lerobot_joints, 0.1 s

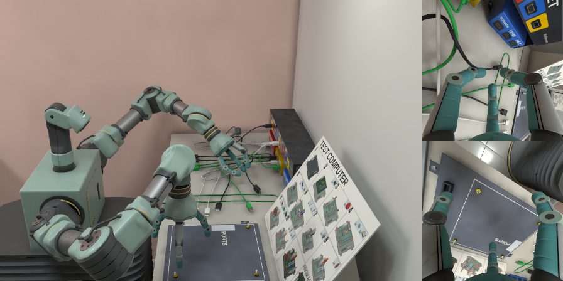R joints 123 53 -89 111 -113 138 100, 388 -271 83, 0 0 -100, 0 100 0, 142, tips 0 -82 147, 71 41 147, -71 41 147. L joints 125 51 -114 111 -106 48 26, 590 174 63, 64 -43 -64, 58 -27 77, 30, tips 0 23 147, 19 -11 147, -20 -12 146. Torso joints 83. Base. Camera 446 -1233 805, 2 91 -41, 100 -2 0
{"right_j1.pos": 123.3, "right_j2.pos": 53.1, "right_j3.pos": -88.7, "right_j4.pos": 111.0, "right_j5.pos": -112.9, "right_j6.pos": 138.1, "right_j7.pos": 100.4, "right_grip.pos": 100, "right_thumb_x.pos": 0.0, "right_thumb_y.pos": -81.8, "right_thumb_z.pos": 146.7, "right_index_x.pos": 70.7, "right_index_y.pos": 40.8, "right_index_z.pos": 146.7, "right_middle_x.pos": -70.7, "right_middle_y.pos": 40.8, "right_middle_z.pos": 146.7, "left_j1.pos": 125.2, "left_j2.pos": 51.4, "left_j3.pos": -114.1, "left_j4.pos": 111.1, "left_j5.pos": -106.0, "left_j6.pos": 47.6, "left_j7.pos": 26.1, "left_grip.pos": 21, "left_thumb_x.pos": 0.0, "left_thumb_y.pos": 23.4, "left_thumb_z.pos": 146.8, "left_index_x.pos": 19.4, "left_index_y.pos": -11.2, "left_index_z.pos": 146.7, "left_middle_x.pos": -20.0, "left_middle_y.pos": -12.1, "left_middle_z.pos": 146.4, "t1.pos": 83.1, "forward.pos": 0.0, "left.pos": 0.0, "turn_left.pos": 0.0}

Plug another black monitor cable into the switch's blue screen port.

{"right_j1.pos": 123.3, "right_j2.pos": 53.1, "right_j3.pos": -88.7, "right_j4.pos": 111.0, "right_j5.pos": -112.9, "right_j6.pos": 138.1, "right_j7.pos": 100.3, "right_grip.pos": 100, "right_thumb_x.pos": 0.0, "right_thumb_y.pos": -81.8, "right_thumb_z.pos": 146.7, "right_index_x.pos": 70.7, "right_index_y.pos": 40.8, "right_index_z.pos": 146.8, "right_middle_x.pos": -70.7, "right_middle_y.pos": 40.8, "right_middle_z.pos": 146.8, "left_j1.pos": 123.2, "left_j2.pos": 53.4, "left_j3.pos": -114.0, "left_j4.pos": 113.0, "left_j5.pos": -109.3, "left_j6.pos": 43.1, "left_j7.pos": 23.2, "left_grip.pos": 21, "left_thumb_x.pos": 0.0, "left_thumb_y.pos": 23.4, "left_thumb_z.pos": 146.8, "left_index_x.pos": 19.4, "left_index_y.pos": -11.4, "left_index_z.pos": 146.6, "left_middle_x.pos": -19.8, "left_middle_y.pos": -12.1, "left_middle_z.pos": 146.4, "t1.pos": 83.1, "forward.pos": 0.2, "left.pos": 0.0, "turn_left.pos": 0.0}
